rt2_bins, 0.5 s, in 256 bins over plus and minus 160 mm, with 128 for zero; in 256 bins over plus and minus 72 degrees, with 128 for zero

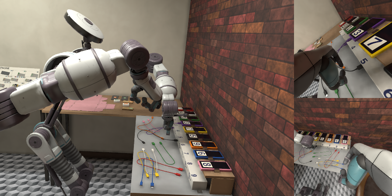R 452 -488 417, -34 50 -80, 90 -7 -42, 9, tips 24 37 133, 26 80 135, 8 54 93. L 643 -4 73, -2 2 -100, -1 -100 -2, 3, tips 24 -41 133, 27 -75 135, 9 -54 93. Base. Camera 435 -1366 707, 4 96 -28, 100 -2 6

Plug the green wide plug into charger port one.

0 128 128 128 128 128 128 235 128 128 128 128 128 128 128 128 128 98 116 149 129 126 173 247 128 128 128 128 128 128 128 128 128 128 128 128
